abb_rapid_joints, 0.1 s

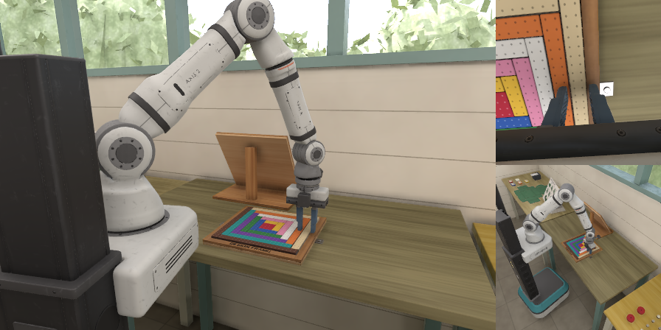R joints 51 42 115 0 22 -39, 361 -367 34, 0 0 -100, -21 -98 0, 27. Torso joints 565. Base. Camera -539 -412 440, 94 23 -24, 23 -97 -2
MoveAbsJ [50.7,42.4,115.1,0.5,22.4,-39.2], vmax, fine, tool0;
g_MoveTo 27.5;
Set_torso [565.2];
Set_base [0.0,0.0,0.0];

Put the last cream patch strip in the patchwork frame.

MoveAbsJ [50.5,41.5,115.8,0.5,22.6,-38.9], vmax, fine, tool0;
g_MoveTo 34.5;
Set_base [0.1,0.0,0.0];
